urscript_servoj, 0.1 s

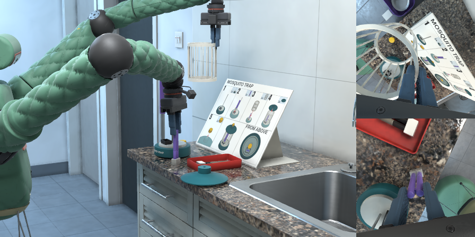R joints 137 44 -125 116 -65 78 -75, 672 -202 122, 5 -5 -100, -71 -71 0, 25. L joints 133 8 -120 49 -45 102 85, 906 32 412, 0 0 -100, 77 -63 0, 5. Torso joints 500. Base. Camera 127 -2059 524, 28 94 -18, 96 -29 0
servoj([2.3832, 0.7650, -2.1758, 2.0274, -1.1382, 1.3686, -1.3090]) # right
rq_move(197) # right
servoj([2.3138, 0.1413, -2.0943, 0.8552, -0.7865, 1.7875, 1.4894]) # left
rq_move(243) # left
set_torso([0.500])
set_base([0.000, 0.000, 0.0000])

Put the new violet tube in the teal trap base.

servoj([2.3857, 0.7657, -2.1700, 2.0229, -1.1328, 1.3762, -1.3205]) # right
rq_move(254) # right
servoj([2.3135, 0.1406, -2.0945, 0.8539, -0.7864, 1.7891, 1.4889]) # left
rq_move(255) # left
set_base([0.000, 0.000, 0.0001])
